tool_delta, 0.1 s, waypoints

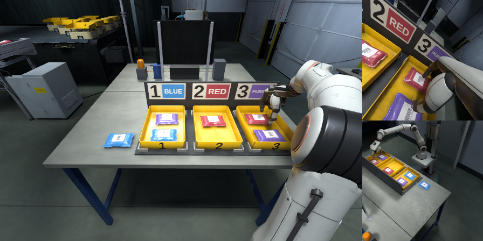R 431 460 638, 1 100 -1, 5 1 100, 57, tips 21 13 176, 21 120 178, 9 61 105, -14 57 94, -30 55 85. Base. Head 0 38. Camera 568, 0 62 79, 100 0 0

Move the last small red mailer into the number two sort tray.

R503550517499499502499t500499500i500501500m500500500r500500500l500500500 B500499500 E500501
